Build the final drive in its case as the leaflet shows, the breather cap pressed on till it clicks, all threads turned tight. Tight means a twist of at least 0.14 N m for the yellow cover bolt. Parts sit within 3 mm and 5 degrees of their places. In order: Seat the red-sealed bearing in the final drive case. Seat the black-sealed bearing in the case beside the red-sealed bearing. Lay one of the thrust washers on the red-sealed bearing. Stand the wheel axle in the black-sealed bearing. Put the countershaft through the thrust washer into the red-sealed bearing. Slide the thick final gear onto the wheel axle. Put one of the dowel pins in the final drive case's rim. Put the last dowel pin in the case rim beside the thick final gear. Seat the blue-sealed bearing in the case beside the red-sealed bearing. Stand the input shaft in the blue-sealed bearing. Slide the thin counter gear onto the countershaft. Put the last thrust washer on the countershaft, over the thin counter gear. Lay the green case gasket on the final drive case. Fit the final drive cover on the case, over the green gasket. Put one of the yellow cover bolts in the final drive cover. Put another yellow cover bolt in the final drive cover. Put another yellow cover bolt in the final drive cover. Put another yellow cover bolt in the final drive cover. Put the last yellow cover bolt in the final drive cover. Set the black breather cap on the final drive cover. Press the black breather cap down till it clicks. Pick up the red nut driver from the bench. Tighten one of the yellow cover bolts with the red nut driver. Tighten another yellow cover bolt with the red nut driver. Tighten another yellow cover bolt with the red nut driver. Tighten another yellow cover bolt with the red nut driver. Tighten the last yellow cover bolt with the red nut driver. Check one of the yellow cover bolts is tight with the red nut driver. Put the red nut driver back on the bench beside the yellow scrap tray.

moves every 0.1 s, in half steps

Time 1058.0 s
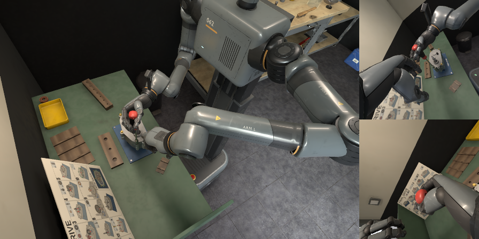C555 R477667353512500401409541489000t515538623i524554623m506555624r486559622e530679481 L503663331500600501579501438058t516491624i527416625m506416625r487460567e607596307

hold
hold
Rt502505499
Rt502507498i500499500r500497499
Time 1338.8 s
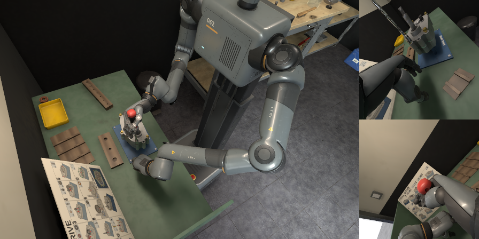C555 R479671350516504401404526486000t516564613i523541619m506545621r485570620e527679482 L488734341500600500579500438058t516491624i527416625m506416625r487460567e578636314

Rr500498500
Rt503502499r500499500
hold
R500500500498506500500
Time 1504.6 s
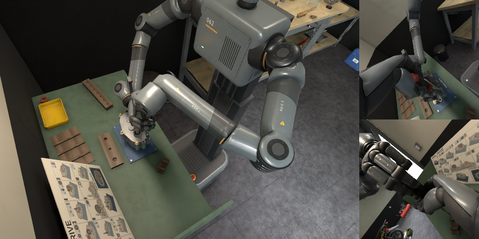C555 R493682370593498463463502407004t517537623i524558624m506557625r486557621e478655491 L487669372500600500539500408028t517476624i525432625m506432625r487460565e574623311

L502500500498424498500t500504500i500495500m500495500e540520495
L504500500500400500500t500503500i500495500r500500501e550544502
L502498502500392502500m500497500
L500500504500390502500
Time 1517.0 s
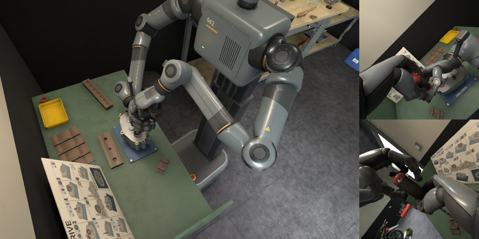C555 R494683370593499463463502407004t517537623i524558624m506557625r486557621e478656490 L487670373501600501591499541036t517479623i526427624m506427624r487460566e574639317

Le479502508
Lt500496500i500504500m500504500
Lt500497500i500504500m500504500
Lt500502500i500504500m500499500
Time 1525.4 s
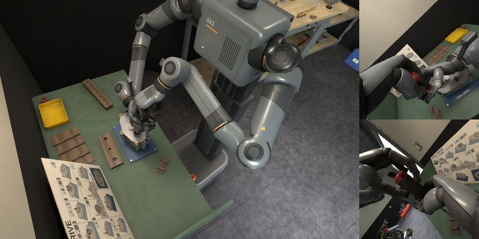C555 R493683370593499463463502407004t517537623i524558624m506557625r486557621e478656490 L487670373500600500590500544027t516475623i525431625m506432624r487459564e571642319

Lr500500497
hold
Lr500500497
hold
hold
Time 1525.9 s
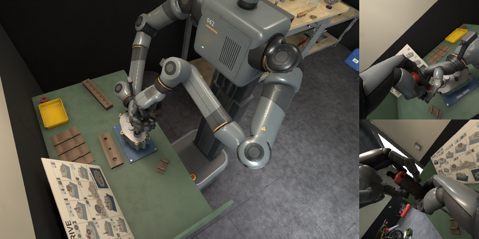C555 R494683370593499463463502407004t517537623i524558624m506557625r486557621e478656490 L487670373500600500590500544026t516475623i525432625m506432624r487459560e571642319

L500500500500548500500r500499497
L502500500500596500500e559450456
L504498498500610500500
L502498496502608500500
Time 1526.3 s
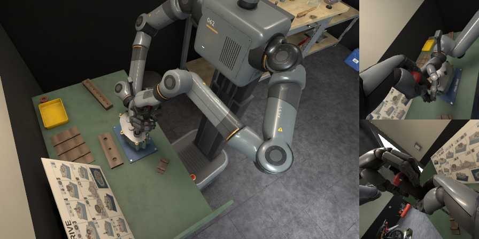C555 R494683370593499463463502407004t517537623i524558624m506557625r486557621e478656490 L488670373501600499598499481025t520475623i525432625m506435623r487458557e580633313

L498498498502606500500t496488497m500502500r500499499
L498498500502604500500t497490498i500506499
L498498502502602500500t499497499i500503499m500499500
L500498502502598500500t503503500i500501500r500501501
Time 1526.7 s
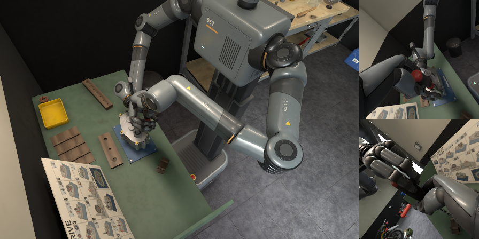C555 R494683370593499463463502407006t517535624i524558624m506557625r486557621e478656490 L487670372500600499557499418023t518473623i526431625m506435623r486457557e579622309

L502498502502570500500t503504501i500499500m500497500
Rt500502500 Lt502503500i500498500m500497500
L502500500500474498500t501503500i500497500m500497500
L502500500500428498500t500504500i500496500m500496500
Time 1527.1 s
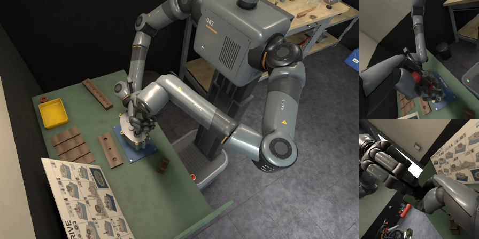C555 R493683370593498463463502407004t517537624i524558624m506557625r486557621e478656490 L487670372501600499553499415030t520477623i526429625m506432623r487459558e575621310

L504500502500406500500m500496500r500500501e548534498
L502500502500400502500t498502500m500496501r500501505e539562509
Rt500499500 L500500502500394502500t498501500i500499500m500497501r500501505
L498500502500392502500t498501500m500498501r500501506
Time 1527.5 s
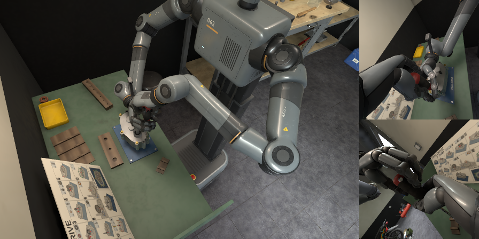C555 R494683370593499463463502407004t517537624i524558624m506557625r486557621e478656490 L488670372502600501597498476036t518480623i526426625m506427624r487460562e582630311

L496500502498390502500r500500505
L498498502498390502500t499501500m500499500
L500498502498410502500r500500502e439530536
L500498502498454502500
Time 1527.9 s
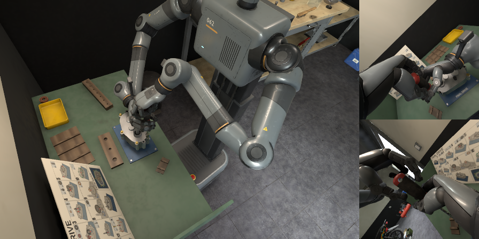C555 R493683370593499463463502407005t517536624i524558624m506557625r486557621e478656490 L487670373501600501590499544038t517481623i526426625m506426624r487460566e572641318

L500498500498486502500
hold
hold
hold
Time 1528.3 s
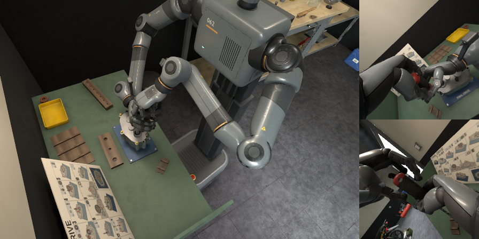C555 R494683370593499463463502407005t517536624i524558624m506557625r486557621e478656490 L487670372500600500589500546038t517481623i526426625m506426624r487460567e571641319

hold
L498498502500502500500t499498500i500503500m500502500
L498498500500504500500t499493500i499508500m500507500
L500500500500504500500t500489500i499512500m500511500
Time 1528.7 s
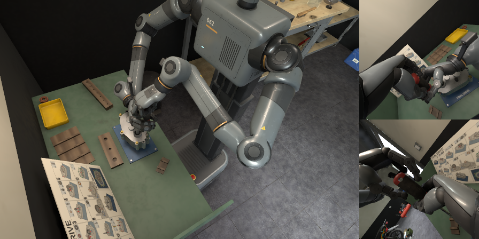C555 R493683370593499463463502407005t517536624i524558624m506557625r486557621e478656490 L487669373500600500590500544030t516477623i526431625m506430624r487460567e571641319

L502500500500504500500t500489500i499511499m500511500
L500500500500504500500t500502500i500504500m500499500
L500500500500510500500t501494499i500502499m500501499
L500502500500546498500t501487496i500504498m500504497r500500497
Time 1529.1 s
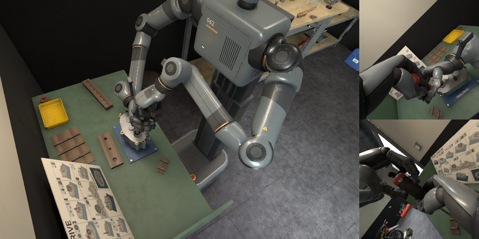C555 R494683370593499463463502407005t517536624i524558624m506557625r486557621e478656490 L487669373501600500593499536027t517477624i525435625m506432625r487460566e572640318

L500502498500586498500t502482495i500506497m500507497e555456460
L502500496502604500500t501486496m500506498r500500497
L502498496502606502500t499487497i500507499m500508498r500500497
L500498498502604502500t495488497i500505499r500500497
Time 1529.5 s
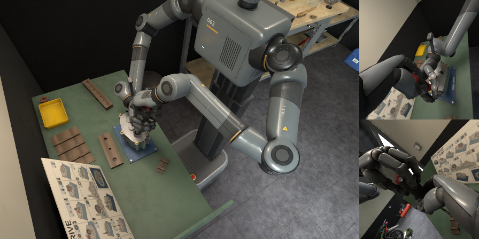C555 R494683370593499463463502407005t517536624i524558624m506557625r486557621e478656490 L488670373501600499593499462022t522473623i525436624m506432624r487460562e581630311

L498498500502604500500t494488497m500508497r500500497
L498500500502602498500t493488497r500500497
L496498498502600500500
Ri500498500 L496496498504570502500t493492498i500502500r500499497
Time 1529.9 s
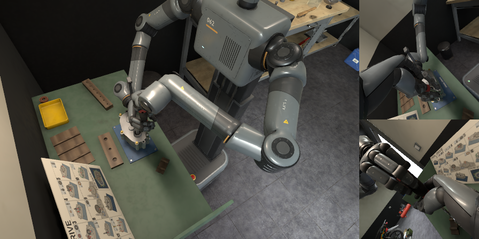C555 R493683370593498463463502407006t517536624i525559625m506557625r486557621e478656490 L488670373500600500544500410013t521467622i525441623m506434624r487460559e576621309

Lt497491497i500503499m500508498
Ri500497500 L498498498500506500500t497491497
Ri500496500 Li500503499m500508498r500499499
L498498500
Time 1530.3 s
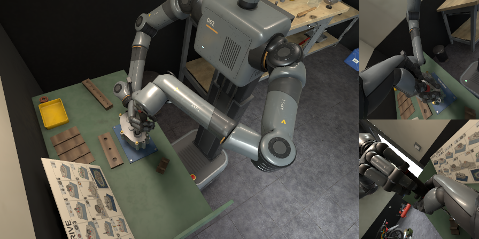C555 R493683370593498463463502407005t517536624i525559626m506557625r486557621e478656490 L488670373500600501539501408010t522466622i524445622m506434624r487458557e573621310

Lt496496499i500498501m500505498r500499501
Ri500495499 L498498496498502500500t496506501i501489503m500498500r500501504
L500498496t495514502i502482503m500493500r500502508
Ri500496498 L500498498500496500500t495515502i501484502m500492501r500501505
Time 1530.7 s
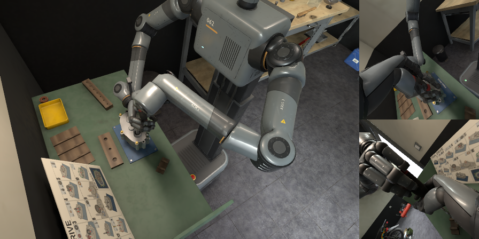C555 R493683370593498463463502407004t517536624i524556625m506557625r486557621e478655490 L488669373500600500538500408027t519474623i525432625m506429625r487460562e573621310

L500500498500462500500t496514501m500493500r500500506
Ri500500499 L500502498498424500500t499506500m500496500r500500504e543508491
Ri500503501 L502502502498404500500t500502500m500499500e548542500
L502500504500398502500t500499500m500501500
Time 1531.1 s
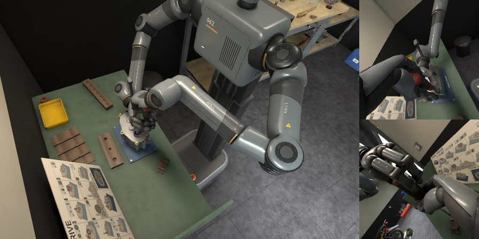C555 R494683370593499463463502407004t517536624i524556624m506557625r486557621e478656490 L488670373502600500582499443041t517482624i526426625m506424625r487460567e580624309

L502498504500394502500
L500500502500392502500
L496500502500392502500
L498500502498392502500
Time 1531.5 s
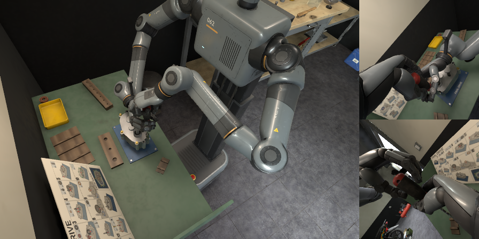C555 R494683370593499463463502407004t517536624i524557625m506557625r486557621e478656490 L487670372501600501598499519039t517481624i526426625m506425625r487460567e579636314

L500498502498418502500
L500498502498462500500
hold
hold
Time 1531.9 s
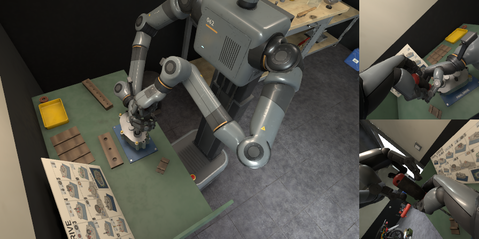C555 R493683370593499463463502407004t517536624i524557625m506557625r486557621e478656490 L487669373501600500590499545039t517481624i526426625m506425625r487460567e571642320

hold
hold
hold
L500500502
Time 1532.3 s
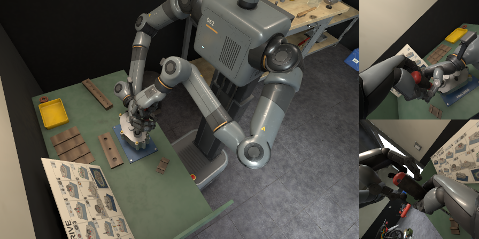C555 R494683370593499463463502407004t517536624i524557625m506557625r486557621e478656490 L487669373501600500590499544039t517481624i526426625m506425625r487460567e571642320

hold
hold
hold
hold
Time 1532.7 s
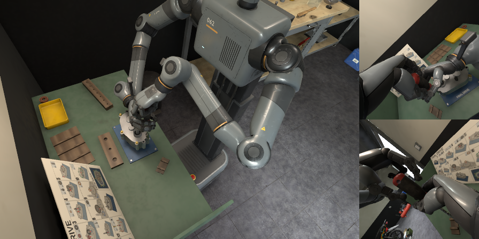C555 R494683370593499463463502407004t517536624i524557625m506557625r486557621e478656490 L487669373501600500590499544039t517481624i526426625m506425625r487460567e571642320

hold
hold
hold
hold
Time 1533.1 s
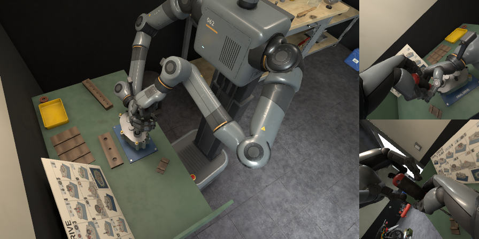C555 R494683370593499463463502407004t517536624i524557625m506557625r486557621e478656490 L487669373501600500590499544039t517481624i526426625m506425625r487460567e571642320

hold
hold
hold
hold
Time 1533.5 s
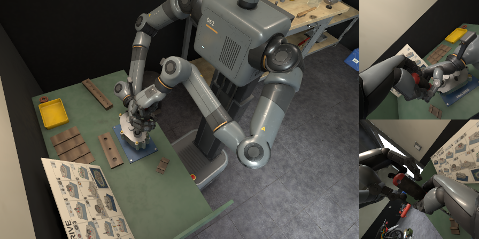C555 R494683370593499463463502407004t517536624i524557625m506557625r486557621e478656490 L487669373501600500590499544039t517481624i526426625m506425625r487460567e571642320

hold
hold
R500500502500492500500
R500500502500482500500
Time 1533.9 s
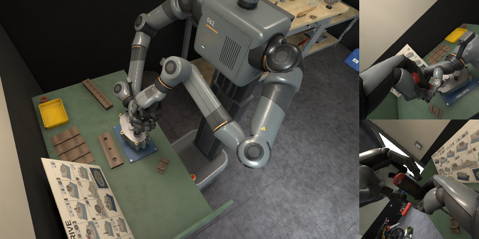C555 R494683370594498467467502406004t517536624i524557625m506557625r486557621e477655490 L487669373501600500590499544039t517481624i526426625m506425625r487460567e571642320

R500500502500474500500e477494464
R500502502500470500500
R500500502500472500500
R500498502500478500500
